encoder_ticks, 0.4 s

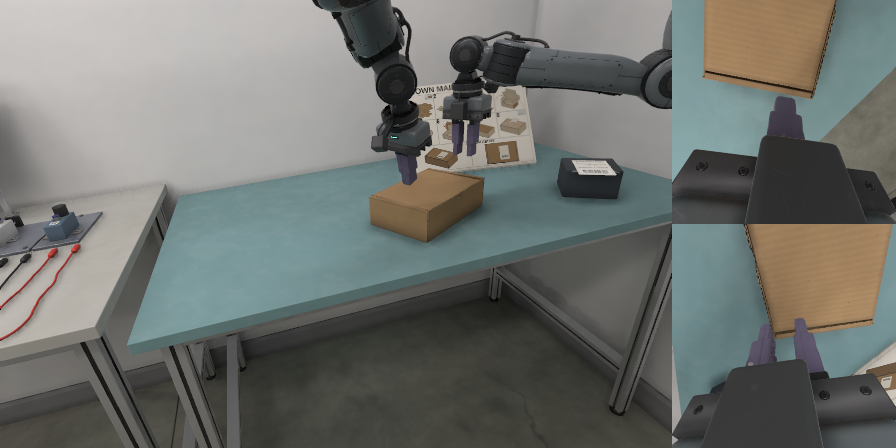R joints 3 3 -21 105 11 -107 -76, 419 -136 161, 0 0 -100, 100 -8 0, 24. L joints 63 31 -91 93 -59 -16 48, 450 64 150, 5 -29 -96, -99 8 -7, 0. Torso joints 593. Base. Camera 61 707 408, 63 -65 -43, -75 -66 -10
2078,2077,1811,3239,2175,834,1187,24,2769,2398,1008,3102,1377,1862,2599,0,593,0,0,2048

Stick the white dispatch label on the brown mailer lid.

2073,2080,1812,3244,2175,833,1186,24,2766,2397,1007,3104,1379,1860,2602,0,593,-8,-2,2032
